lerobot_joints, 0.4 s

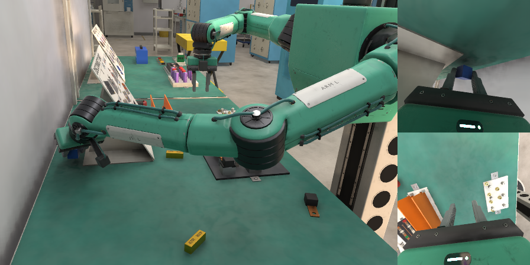R joints 118 85 -121 134 -91 86 -35, 382 -385 907, 0 0 -100, -99 11 0, 40. L joints 69 11 -70 50 92 -49 -40, 821 -31 835, 31 -66 -69, 91 42 1, 37. Torso joints 571. Base. Camera 693 830 1229, -23 -90 -38, -97 23 4
{"right_j1.pos": 117.8, "right_j2.pos": 85.2, "right_j3.pos": -121.5, "right_j4.pos": 134.4, "right_j5.pos": -91.2, "right_j6.pos": 85.8, "right_j7.pos": -35.2, "right_grip.pos": 37, "left_j1.pos": 69.4, "left_j2.pos": 11.3, "left_j3.pos": -70.0, "left_j4.pos": 50.5, "left_j5.pos": 92.2, "left_j6.pos": -49.2, "left_j7.pos": -40.1, "left_grip.pos": 33, "t1.pos": 571.0, "forward.pos": 0.0, "left.pos": 0.0, "turn_left.pos": 0.0}

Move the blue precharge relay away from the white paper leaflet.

{"right_j1.pos": 117.8, "right_j2.pos": 85.3, "right_j3.pos": -121.5, "right_j4.pos": 134.4, "right_j5.pos": -91.3, "right_j6.pos": 85.8, "right_j7.pos": -35.3, "right_grip.pos": 37, "left_j1.pos": 66.6, "left_j2.pos": 24.8, "left_j3.pos": -69.6, "left_j4.pos": 68.5, "left_j5.pos": 92.0, "left_j6.pos": -50.3, "left_j7.pos": -36.3, "left_grip.pos": 0, "t1.pos": 571.7, "forward.pos": 0.2, "left.pos": -0.1, "turn_left.pos": 0.0}
